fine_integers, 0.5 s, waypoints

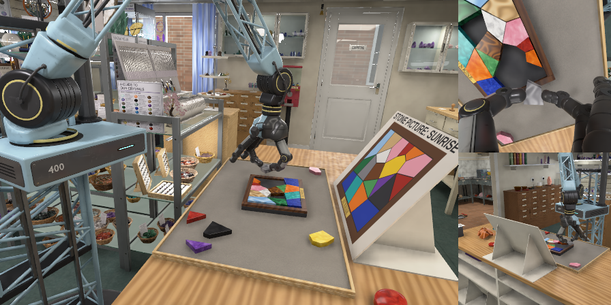R 504 426 62, -2 0 -100, -98 20 2, 26, tips 0 -27 158, 30 114 165, 0 22 160, -30 114 166. Camera 797 -408 383, -44 85 -30, 88 47 4
50355,42557,6162,19821,-24195,-269,2615,0,-2732,15802,3034,11412,16543,0,2213,16037,-3034,11355,16626

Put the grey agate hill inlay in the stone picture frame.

55726,34004,6376,11129,-29263,-391,1119,0,-2554,15712,3034,11460,16487,0,1904,15931,-3034,11898,16138
